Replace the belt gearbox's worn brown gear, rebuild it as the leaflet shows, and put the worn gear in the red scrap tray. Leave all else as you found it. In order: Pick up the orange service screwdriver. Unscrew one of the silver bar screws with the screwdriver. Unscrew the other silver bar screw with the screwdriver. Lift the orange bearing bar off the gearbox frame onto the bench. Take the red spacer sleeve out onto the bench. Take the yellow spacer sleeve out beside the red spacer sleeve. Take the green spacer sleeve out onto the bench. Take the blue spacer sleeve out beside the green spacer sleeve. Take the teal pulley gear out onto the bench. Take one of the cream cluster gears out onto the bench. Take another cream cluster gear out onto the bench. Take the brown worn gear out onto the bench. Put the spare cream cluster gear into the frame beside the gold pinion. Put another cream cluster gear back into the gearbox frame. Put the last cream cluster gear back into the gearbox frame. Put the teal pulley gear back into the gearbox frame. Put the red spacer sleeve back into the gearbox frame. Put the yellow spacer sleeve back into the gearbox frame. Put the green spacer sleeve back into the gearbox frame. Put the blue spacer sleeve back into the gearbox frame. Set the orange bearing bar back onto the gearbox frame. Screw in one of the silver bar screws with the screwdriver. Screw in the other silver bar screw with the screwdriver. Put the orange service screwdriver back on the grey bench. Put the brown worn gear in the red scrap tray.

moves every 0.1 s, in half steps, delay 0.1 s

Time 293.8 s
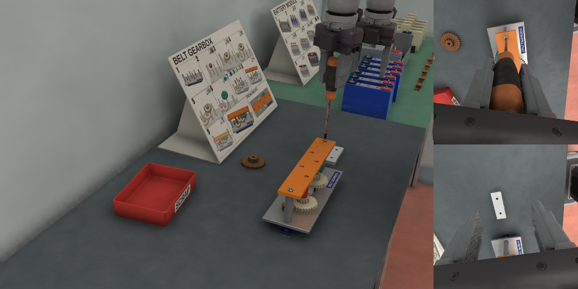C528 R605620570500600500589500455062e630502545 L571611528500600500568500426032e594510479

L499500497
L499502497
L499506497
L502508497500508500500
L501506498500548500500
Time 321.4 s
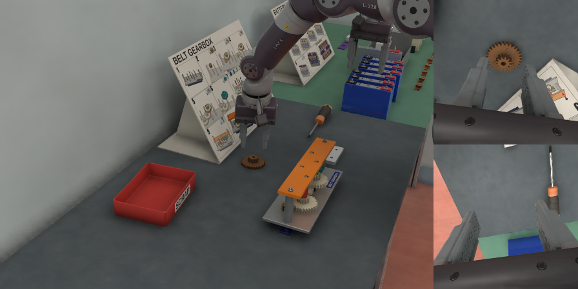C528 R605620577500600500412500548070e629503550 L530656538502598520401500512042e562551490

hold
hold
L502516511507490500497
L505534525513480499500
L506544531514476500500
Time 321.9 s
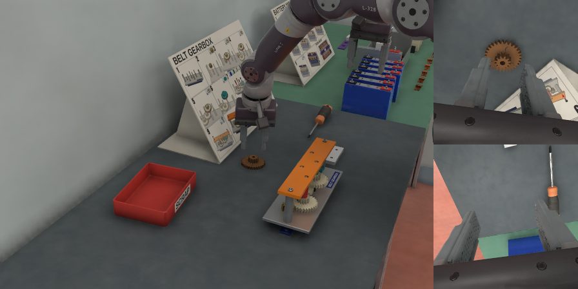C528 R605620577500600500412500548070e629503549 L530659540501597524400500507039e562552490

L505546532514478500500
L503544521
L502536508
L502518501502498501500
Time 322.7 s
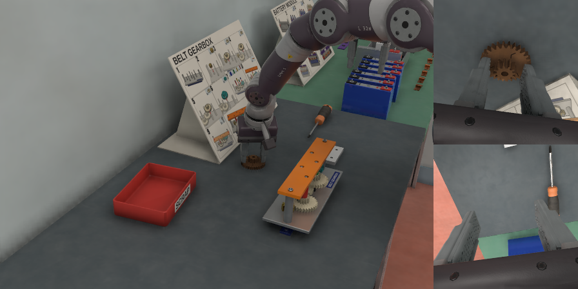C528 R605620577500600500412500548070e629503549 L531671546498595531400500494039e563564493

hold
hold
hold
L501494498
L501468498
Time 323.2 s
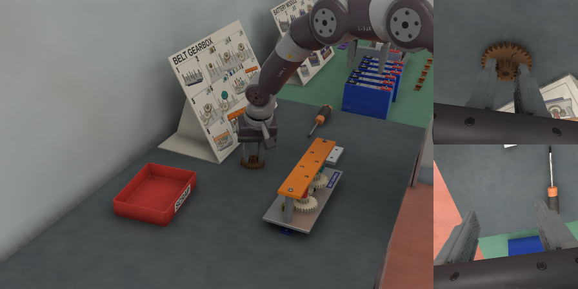C528 R605620577500600500412500548070e629503549 L531671546498595530400500494026e563565493

L501438496
L496420488498496499500
L486414478497490498500
L465438455492476494500
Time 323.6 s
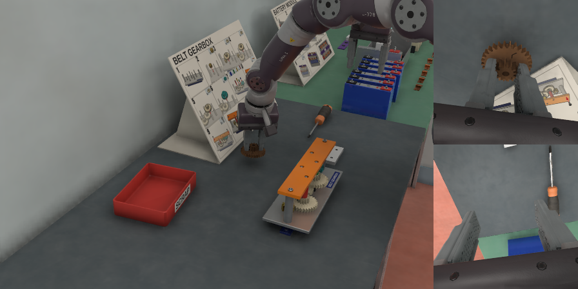C528 R605620577500600500412500548070e629503550 L530659546497595531400500492026e563554492

L448472431486462493500
L437492419486454493500
L432498415487452494500
L434500416488454497500
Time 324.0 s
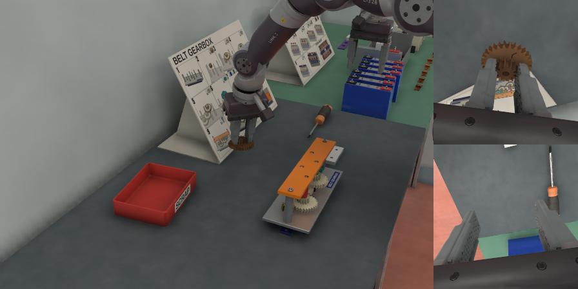C528 R605620577500600500412500548070e629503550 L520651533495597522406503467026e559547485

L435498417489454498500
L437498419493452500500
L435498417496450502500
L434498419498452503500
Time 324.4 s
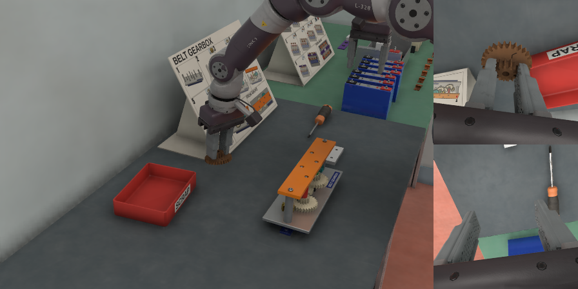C528 R605620577500600500412500548070e629503549 L505651515492599513423502436026e552547478

L436498420501454503500
L442500429501458503500
L453498441499466504500
L473498465499480504500
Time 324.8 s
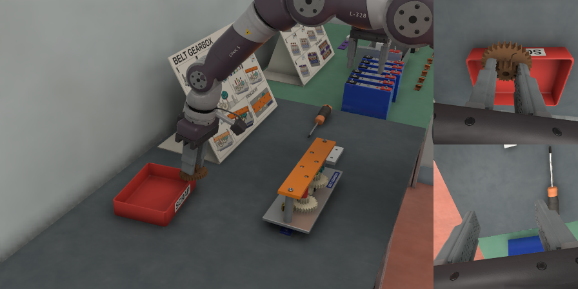C528 R604620576500600500412500548070e629503549 L491651499487599509449501414026e546549469

hold
hold
hold
hold
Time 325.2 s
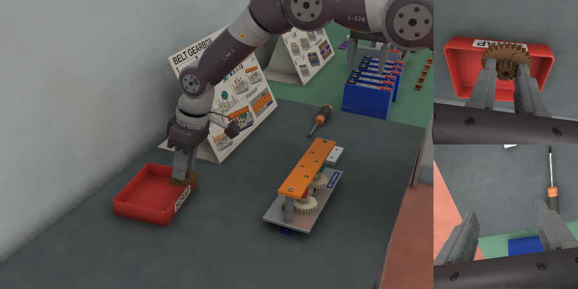C528 R605620576500600500412500548070e629503549 L487651494484598508457500410026e545550467

hold
hold
L503498499
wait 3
L482504509502500504500
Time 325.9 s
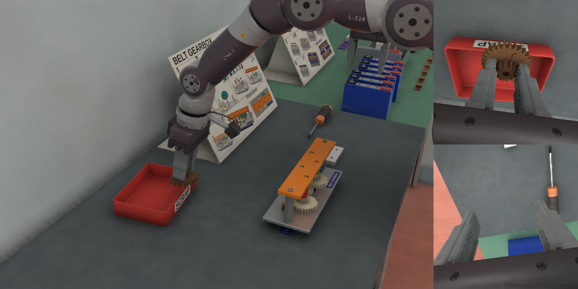C528 R605620576500600500412500548070e629503549 L487651495484598508457500410026e545550467

L460514519505500511500
L450520527507500514500
L449526528508500517500
L458538522505500513500
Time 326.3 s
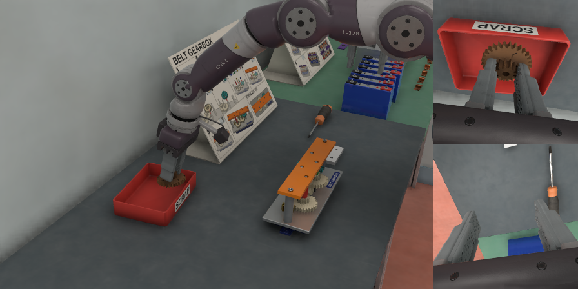C528 R604620576500600500412500548070e629503549 L479655499477597511457500410026e543558468

L471550514504500508500
L483550508
L491542503
L497522501
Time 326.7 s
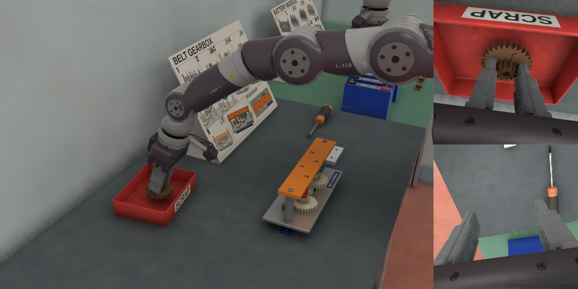C528 R604620576500600500412500548070e629503549 L473666502473595513457500410026e543574468

L501506498
hold
hold
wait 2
L501502498
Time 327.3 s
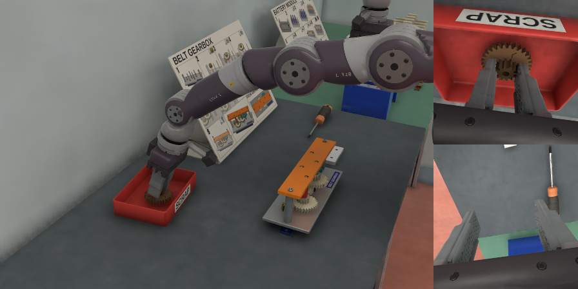C528 R605620576500600500412500548070e629503549 L472668503473595513457500410026e543579468

L502508497
L504510498
L503508499
L504508498
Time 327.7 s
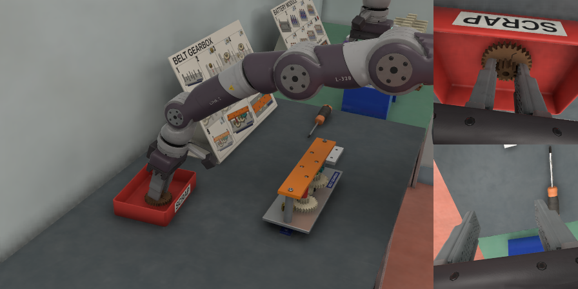C528 R604620576500600500412500548070e629503549 L472670503473595513457500410026e543582468

L504498498
hold
hold
hold
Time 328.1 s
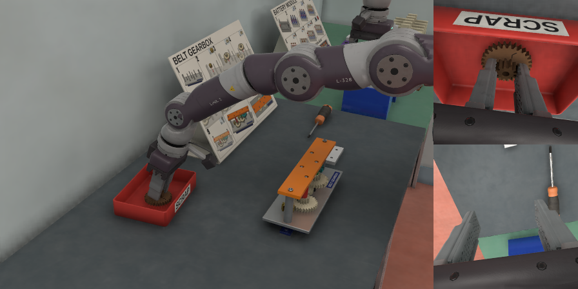C528 R605620577500600500412500548070e629503550 L472670503472595513457500410026e543582468

hold
hold
L504498498500500500516
hold
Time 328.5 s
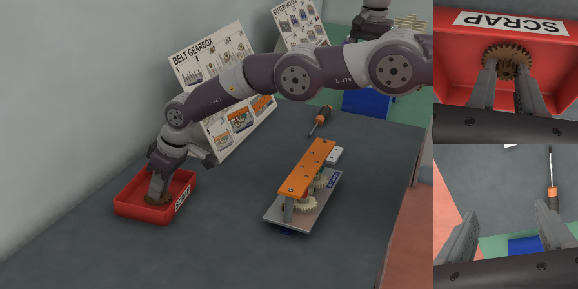C528 R605620576500600500412500548070e629503549 L472670503473595513457500410026e543582468

hold
L502496497
L505488496
L512460493
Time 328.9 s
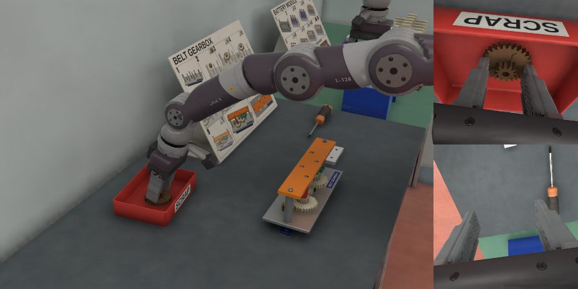C528 R604620576500600500412500548070e629503549 L472670503473595513457500410042e543582468

L522432489
L540418481498500496500
L557418473497500493500
L568426467495500489500
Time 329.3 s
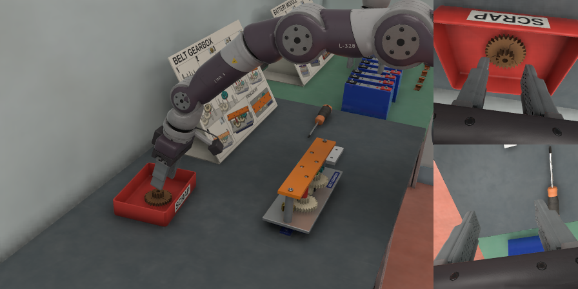C528 R604620576500600500412500548070e629503549 L477658500473595513457500410042e543561468

L576434462493500488500
L579436462495500487500
L580438460493500486500
L580438460493500486500
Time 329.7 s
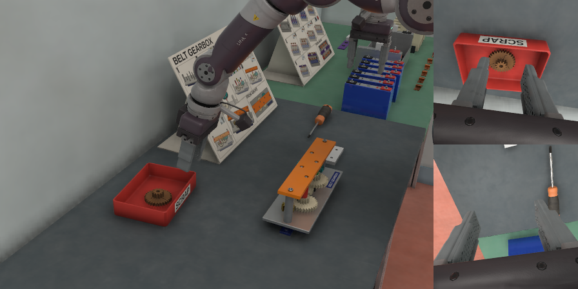C528 R605620576500600500412500548070e629503550 L493642493479597510457500410042e550537465

L579440462495500487500
L572444465495500487500
L558454472495500489500
L533476484
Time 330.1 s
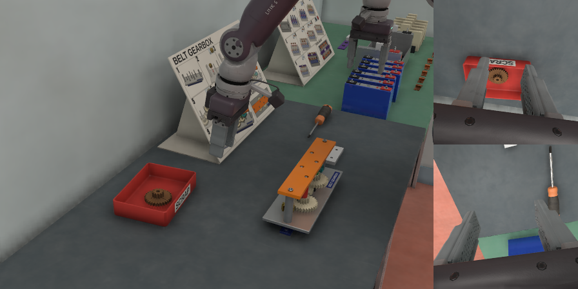C528 R605620576500600500412500548070e629503550 L509630485488599506457500410042e559521461

L511494495498500496500
hold
hold
hold
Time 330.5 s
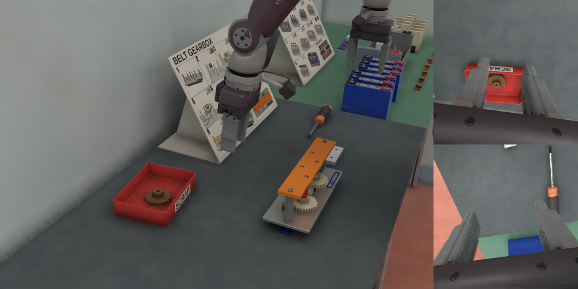C528 R604620577500600500412500548070e629503550 L513627483490599505457500410042e561518460

hold
hold
L501498498
hold
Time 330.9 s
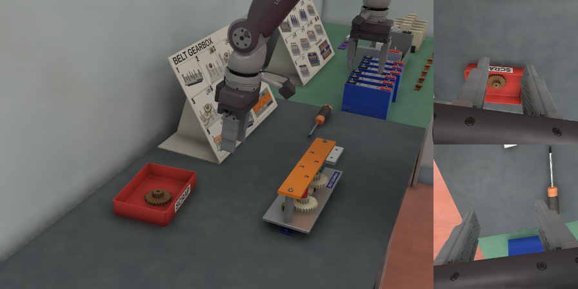C528 R605620576500600500412500548070e629503549 L514627483491599505457500410042e561518460

L501498498
hold
hold
hold
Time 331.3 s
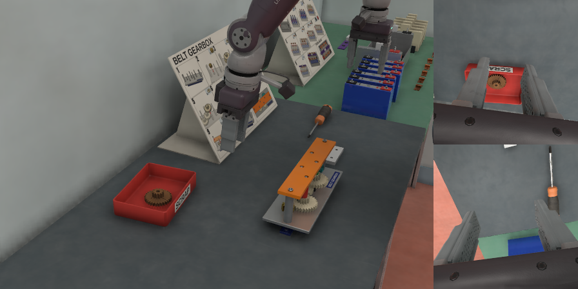C528 R604620576500600500412500548070e629503550 L513627483491599505457500410042e561518460

hold
hold
hold
hold
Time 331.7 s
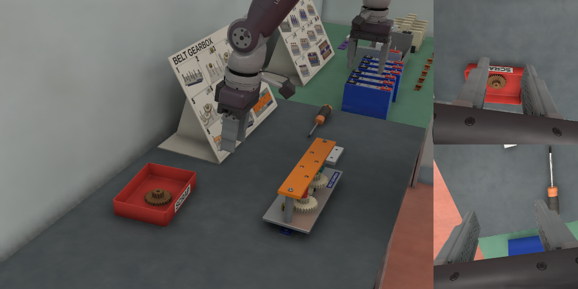C528 R605620576500600500412500548070e629503550 L513627483491599505457500410042e561518460

done
